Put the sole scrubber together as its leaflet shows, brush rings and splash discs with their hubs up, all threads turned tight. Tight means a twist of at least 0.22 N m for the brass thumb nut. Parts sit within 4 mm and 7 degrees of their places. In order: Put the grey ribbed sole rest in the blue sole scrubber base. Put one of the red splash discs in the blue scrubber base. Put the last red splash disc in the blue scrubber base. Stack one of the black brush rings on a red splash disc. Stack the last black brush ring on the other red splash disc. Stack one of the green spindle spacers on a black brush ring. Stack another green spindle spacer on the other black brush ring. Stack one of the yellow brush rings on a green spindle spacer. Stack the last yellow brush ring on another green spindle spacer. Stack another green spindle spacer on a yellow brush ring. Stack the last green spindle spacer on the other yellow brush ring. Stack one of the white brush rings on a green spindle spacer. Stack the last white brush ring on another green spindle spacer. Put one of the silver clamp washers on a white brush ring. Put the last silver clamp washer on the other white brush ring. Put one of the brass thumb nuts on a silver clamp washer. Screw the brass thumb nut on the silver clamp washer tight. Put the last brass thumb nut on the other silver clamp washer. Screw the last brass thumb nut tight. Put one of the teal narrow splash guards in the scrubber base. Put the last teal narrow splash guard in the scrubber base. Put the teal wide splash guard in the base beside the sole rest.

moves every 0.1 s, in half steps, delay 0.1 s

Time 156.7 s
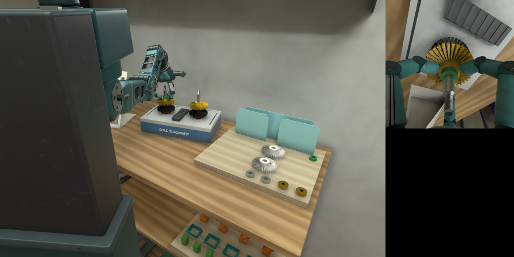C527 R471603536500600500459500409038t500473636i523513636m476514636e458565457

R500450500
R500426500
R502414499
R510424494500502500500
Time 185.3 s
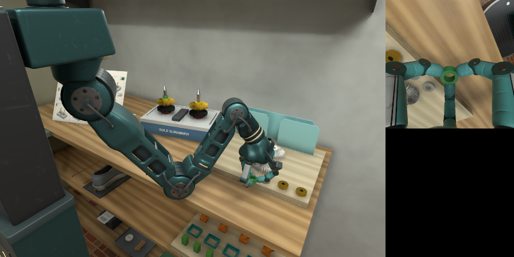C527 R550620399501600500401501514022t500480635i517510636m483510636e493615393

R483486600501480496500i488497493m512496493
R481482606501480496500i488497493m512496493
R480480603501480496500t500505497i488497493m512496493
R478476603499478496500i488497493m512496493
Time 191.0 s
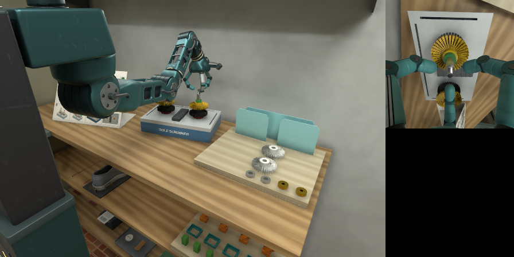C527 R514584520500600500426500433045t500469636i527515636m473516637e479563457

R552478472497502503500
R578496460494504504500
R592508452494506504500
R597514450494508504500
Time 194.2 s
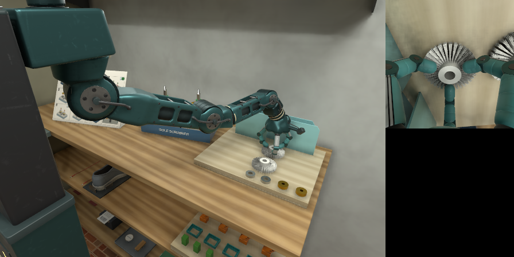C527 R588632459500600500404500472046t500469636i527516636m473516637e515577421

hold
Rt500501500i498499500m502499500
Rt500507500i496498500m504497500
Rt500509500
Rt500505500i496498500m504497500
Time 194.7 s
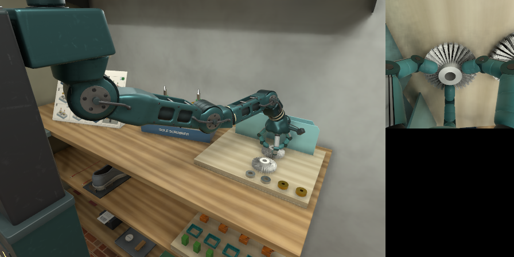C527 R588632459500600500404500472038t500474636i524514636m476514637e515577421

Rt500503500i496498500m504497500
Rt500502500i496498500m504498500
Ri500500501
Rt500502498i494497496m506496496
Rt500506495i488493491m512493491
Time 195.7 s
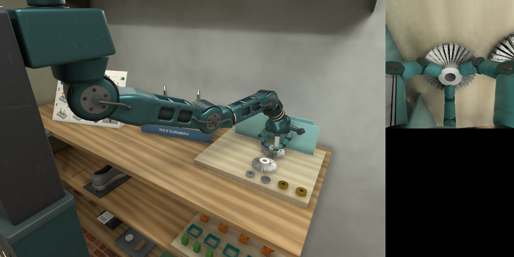C527 R588632459500600500404500472030t500478635i521512635m480512636e515577421

Ri489493494
R500496500t500505497m511494493
R496478499i489494494
R488458498499500502500i490494494
R467442499497498503500m510494494
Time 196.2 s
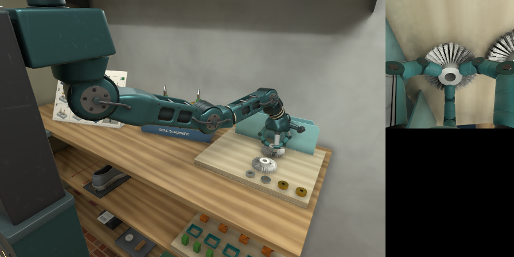C527 R587628459500600500404500472030t500478635i521512635m480512636e514578421

R446432502494498506500t500504498
R441426517492496510500
R445422535491492514500
R454422552489490513500
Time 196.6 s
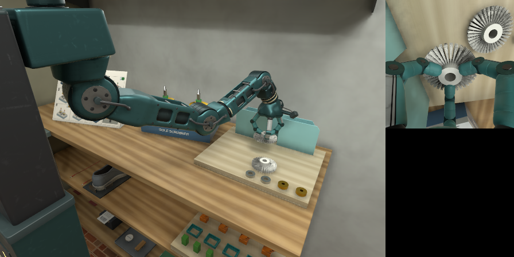C527 R576612463494600495405492469030t500478635i521512635m480512636e512577425

R459426562489490513500
R457432565491490514500
R453436566494490511500
R443444569497490508500
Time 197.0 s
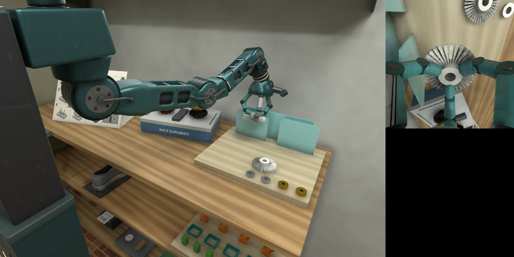C527 R566597477485598487409482462030t500478635i521512635m480512636e511557436

R437452569499488504500
R434462572503488499500
R433468574505490498500
R431472573505490498500
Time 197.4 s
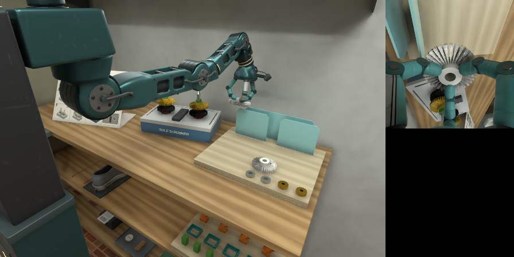C527 R552588493486598487413482455030t500478635i521512635m480512636e503549445

R430472571506488496500
R429472568506488496500
R426470565508488496500
R423470562508488494500
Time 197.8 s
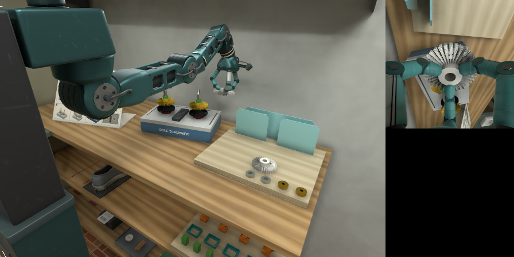C527 R536582508490599490417487446030t500478635i521512635m480512636e493546452

R418474556508486494500
R415482548509486493500
R418492539512486491500
R436506524509486493500
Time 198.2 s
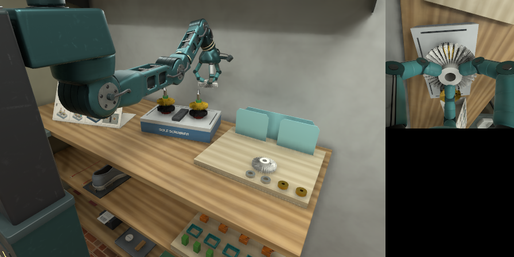C527 R518578519497600497423496437030t500478635i521512635m480512636e482553458

R459516513506490496500
R482512504503494497500
R496504501
R500500500499500502500
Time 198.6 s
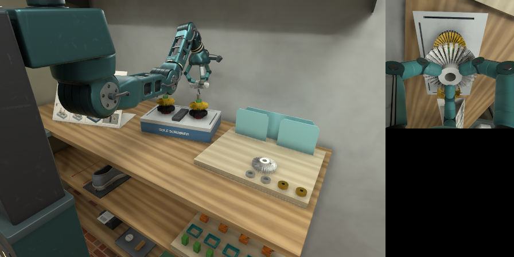C527 R512580521500600500426500433030t500478635i521512635m480512636e478559458

hold
hold
R500512500
R500526500
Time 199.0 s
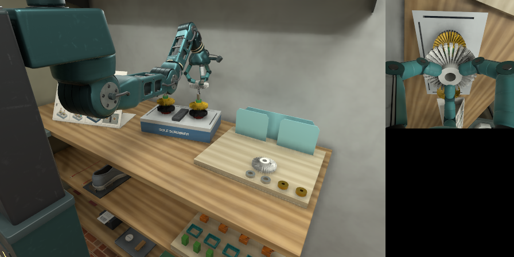C527 R512581521499600500426499433030t500478635i521512635m480512636e479559458

R500534500
R500536500
R498540499
R500542500
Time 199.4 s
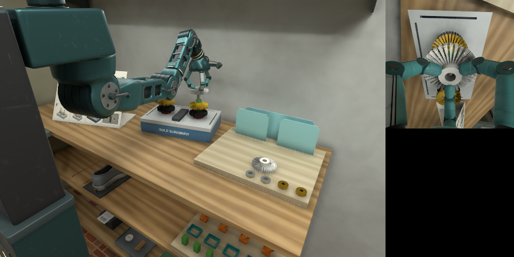C527 R512589521499600500426499433030t500478635i521512635m480512636e478565457

R500540500
R500532500t500503498i493496496m508496495
R500518500501500498500t500501500i497498499m503498499
Rt500499500i501500500m499500500
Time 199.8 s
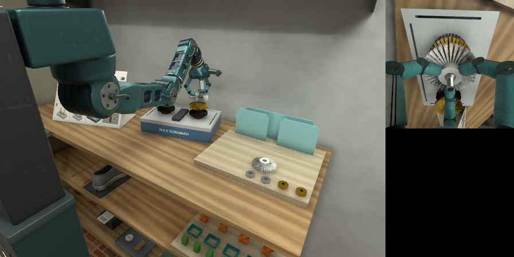C527 R512596521500600500426500433030t500477635i521512635m480512636e477570456

Rt500499500
Rt500498500i502501500m498501500
Rt500497500m498501500
Rt500494500i505503500m495503500
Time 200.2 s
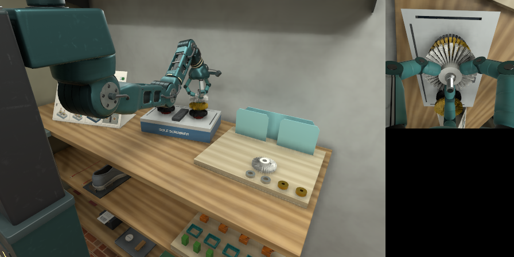C527 R512596521500600500426500433035t500475635i523513636m478513636e477570456

Rm495503500
Rt500496501i503502500
Rt500498501
hold
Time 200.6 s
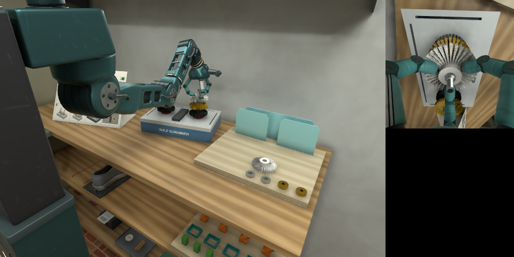C527 R512596521500600500426500433045t500469636i527516636m473516636e477570456

hold
R500478500t500498501i502501501m498501501
R501454498
R501440498
R505438493500502500500i499500500m501500500
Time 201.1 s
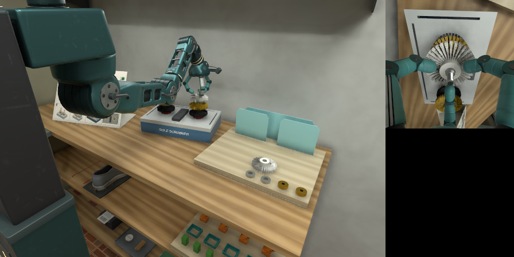C527 R512590521500600500426500433049t500468637i528516637m472516637e478565457

R514456478500506500500t500502499i496498498m503498498
R528482457499510502500t500501499i499499499m501499499
R542510436499514502500t500502499i498499499m502499499
R552526425500518500500t500501500i501501501m500500501
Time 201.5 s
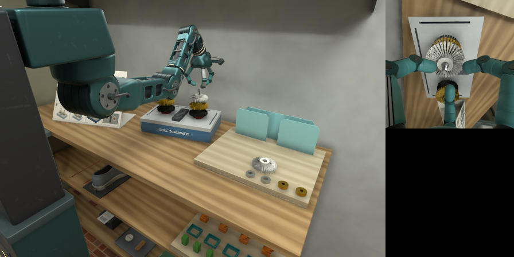C527 R517582514500600500422500437045t500469636i526515636m473515636e482567455

R555536422498518499500t500500501
R557540423498518499500t500499500m499500500
R555542422499518502500
R555540424499520502500
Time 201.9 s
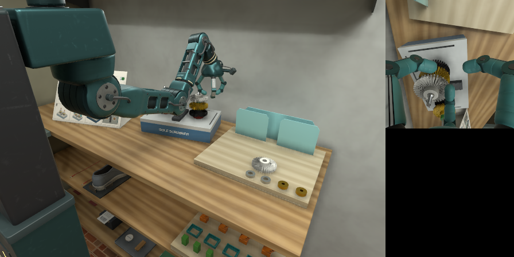C527 R529590497500600500414500449046t500469637i527516636m473516637e489579446

R557540425498520499500
R557542425498518499500
R555542424500518500500
R555542424500518500500
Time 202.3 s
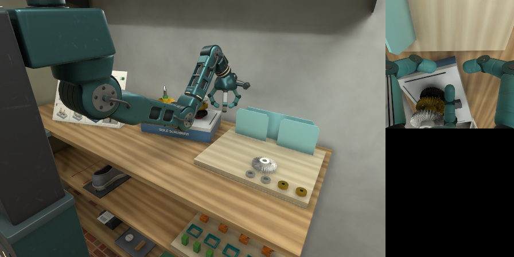C527 R541599480500600500408500462046t500468636i527516637m473516636e495588435

R555542424498518499500
R554542426498520499500
R557542425500520500500
R557540425500518500500
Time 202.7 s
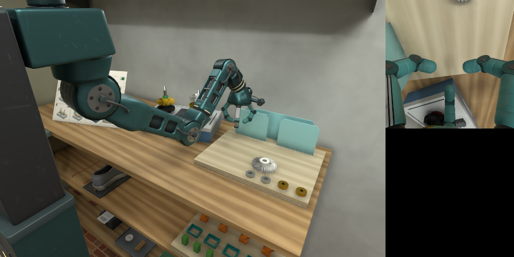C527 R553609463500600500403500476046t500468636i527516637m473516636e499595425

R555540424498518499500
R554542426498518499500
R553542428501518498500
R550538433501516498500
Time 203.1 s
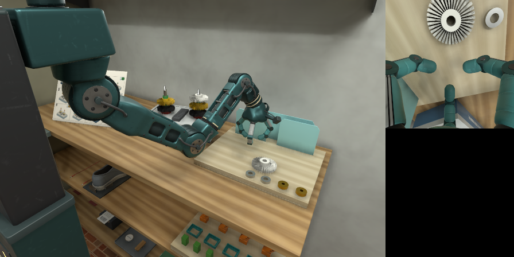C527 R565618447499600500401499489046t500468636i527516637m473516636e503599415

R539528446500514500500
R525518464498510499500
R512510483
hold
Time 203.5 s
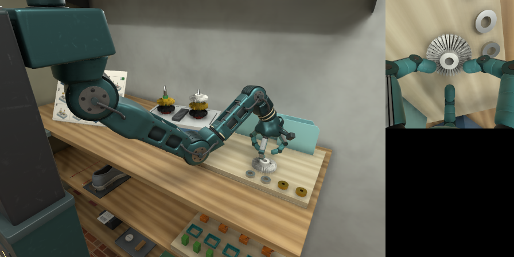C527 R573624436499600500400499498046t500468636i527516637m473516636e505599410

hold
hold
R500520500
R500538500
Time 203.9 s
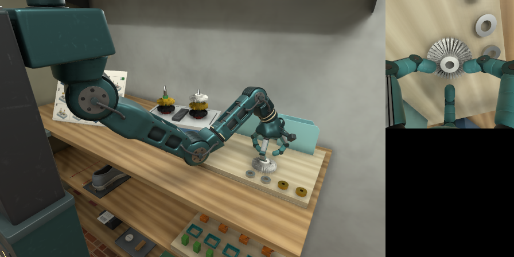C527 R573624436500600500400500498046t500468636i527516637m473516636e504600410

R500540500
R500530500
R500518500
hold
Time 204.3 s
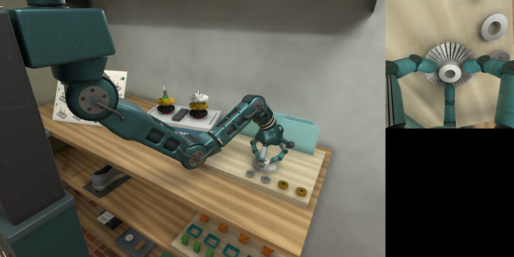C527 R573632436500600499400500498046t500468636i527516637m473516636e502602409

hold
Rt500502500i498499500m502499500
Rt500508500i496497500m504498500
Rt500510500
Rt500505500i496497500m504498500
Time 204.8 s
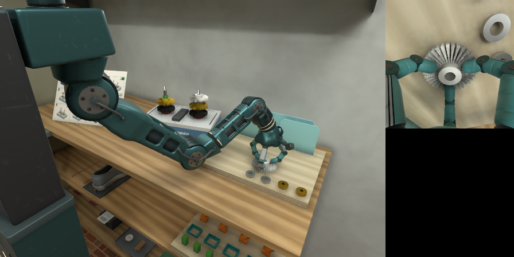C527 R573632436500600499400500498040t500473636i525514637m475514636e502603409

Rt500503500i496497500m504498500
Ri496498500m504498500
Rt500498500i499499500m501500500
Rt500502497i493496495m507496496
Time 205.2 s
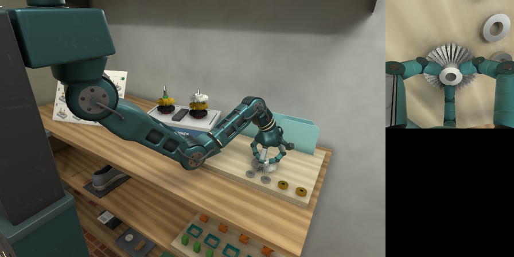C527 R573632436500600499400500498033t500476637i522513637m478513637e502603409

Rt500508494i487492490m513493491
Rt500510494i485491489m515491490
Ri487492491m513492491
Rt500508496i487493492m513493492
hold
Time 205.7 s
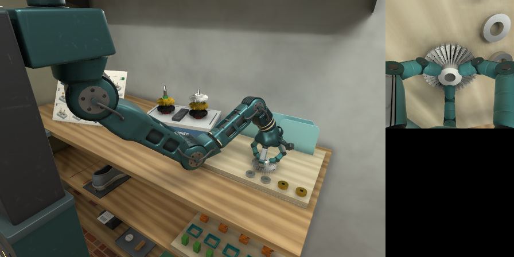C527 R573632436500600499400500498030t500477635i520512635m479512635e502603409

Ri488493493m512493493
Rt500507496
R499496502i489494493m511494493
R496476505i489494494
R493456513499496502500t500506497
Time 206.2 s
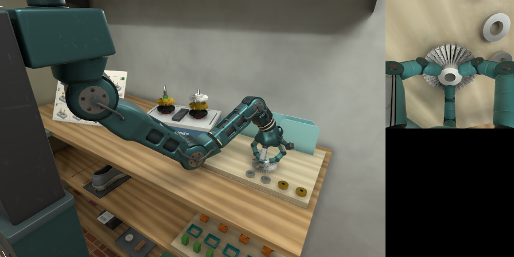C527 R573630437500600500400500498030t500477635i520512635m479512635e503602409

R480446538497488508500i490494494m510494494
R466444566496480511500
R455448584493474514500
R453454589492472516500
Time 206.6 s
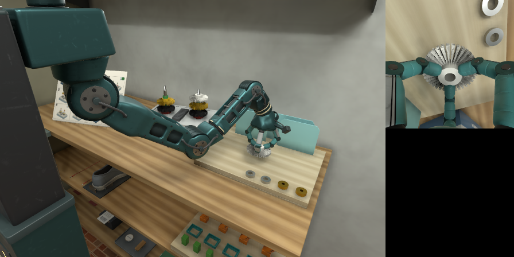C527 R566619449493600496401492485030t500477635i520512635m479512635e505594418

R452456591494472517500
R452458591496472518500
R451458589498472518500
R450456586500472519500
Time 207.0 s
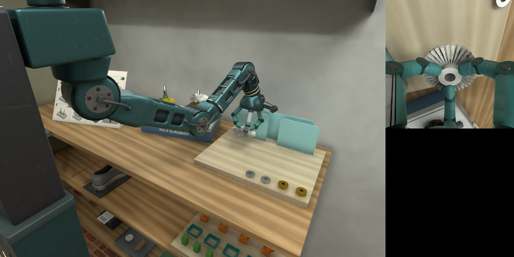C527 R555609469481598489409478465030t500477635i520512635m479512635e506580431

R446454585500474519500
R444454584500476517500i491494494
R443454582503478516500
R439454576507480515500
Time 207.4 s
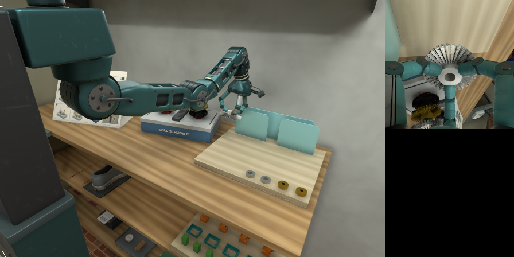C527 R543599487470594484421466448030t500477635i520512635m479512635e504561442

R434456559516480510500
R429458538520478503500
R427454538522480497500
R428444547521482495500
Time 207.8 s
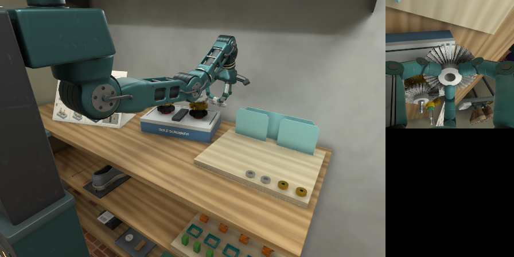C527 R527589499470595492432473432030t500477635i520512635m479512635e498563446

R429442557517486493500
R432442565513488494500
R433448567509490493500
R429454568507490492500
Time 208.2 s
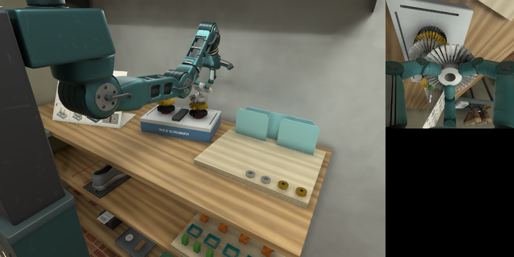C527 R512577513476597499438484423030t500477635i520512635m479512635e489557454

R420468565508490490500
R411484559507492487500
R405502553503494486500
R401514545501494485500
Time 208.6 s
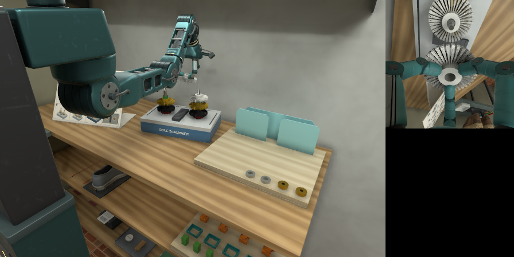C527 R494573526485599501442492419030t500477635i520512635m479512635e475553461

R400522541502492484500
R404522536500492483500
R422522527499492485500
R447520517500494487500
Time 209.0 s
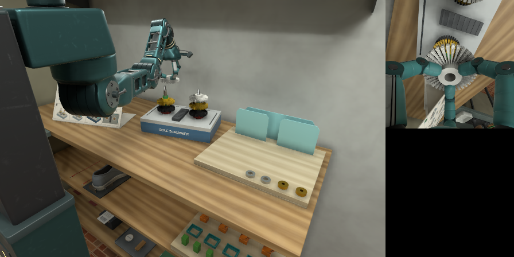C527 R474578534497600500446498416030t500477635i520512635m479512635e458556464

R474514508
R493506502501498498500
hold
R500498500500500500500
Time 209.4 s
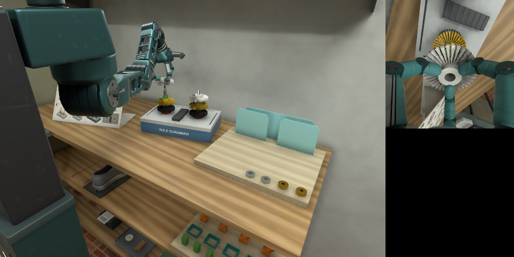C527 R470580535500600500448501415030t500477635i520512635m479512635e455558464

hold
R500500500
R502510501
R504522501
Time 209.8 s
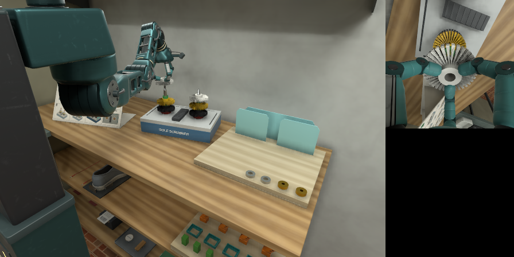C527 R470581536500600500447500415030t500477635i520512635m479512635e455558464

R502532501
R500536500
R500540500
R500542500
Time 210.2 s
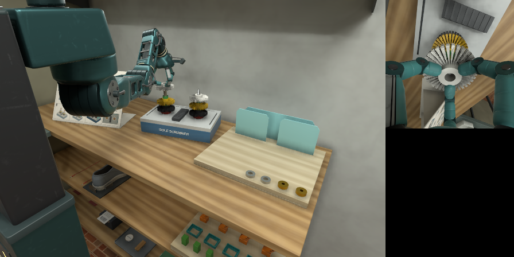C527 R471589536500600500447500415030t500477635i520512635m479512635e455563463

R501538498
R501532498t500505498i492495496m508495495
R500520500t500502499i497498498m504498498
R500508500t500499500i500500501m500500501
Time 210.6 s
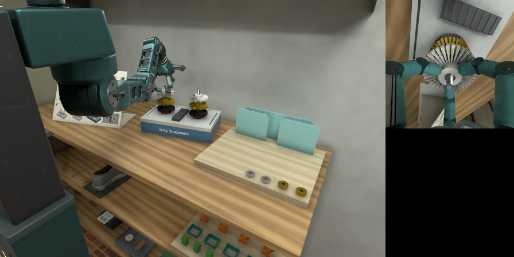C527 R471596536500600500447500415030t500477635i520512636m479512635e455568462

Rt500499500i501501500m499501500
Rt500498500i501501500m498501500
Rt500498499i502501499m498501499
Rt500495500i504502499m496502499
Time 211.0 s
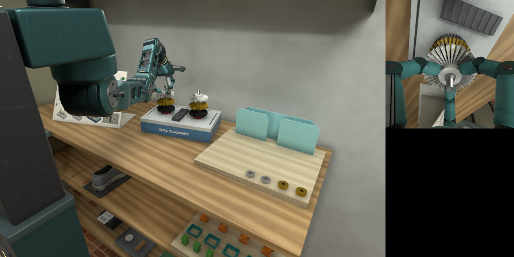C527 R471596536500600500447500415035t500474635i522513636m477513636e455568462

R500500500t500495500i505503500m496502500
Rt500496501
Rm498501501
Rt500499501i501501501
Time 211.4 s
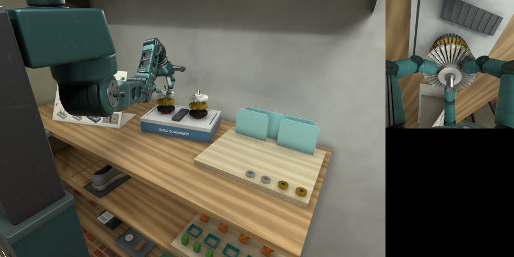C527 R471596536500600500447500415045t500469636i527516636m473515636e455568462

Rt500499501
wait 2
R500476500t500498501i502501501m498501501
R500452500
R501438498
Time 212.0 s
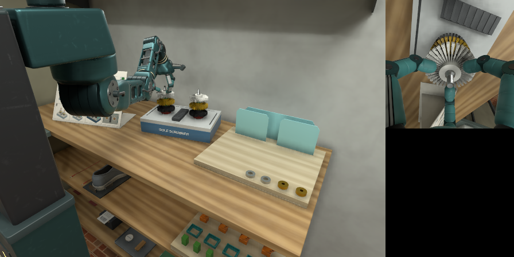C527 R471591536500600500447501415048t500467637i528516637m472516637e455565463

R507438492500502500500t500502499i498499499m502499499
R524454475500506500500i497498499m503498499
R542472453501510498500i498499499m502499499
R559488436499514497500t500502499i497498498m503498499
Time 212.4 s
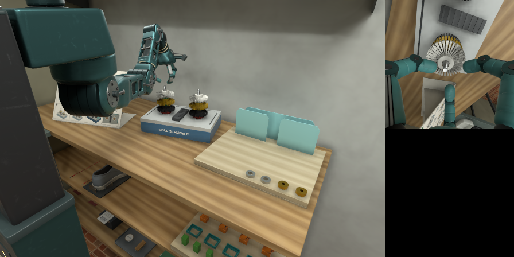C527 R475580530501600501444502417044t500469636i526515637m474515636e458563463

R569498425499518497500t500505498i494496497m506496497
R573504420499518497500t500499501i499500500m501500500
R573512422499518497500t500499501i502501501m498501501
R574524429499520497500
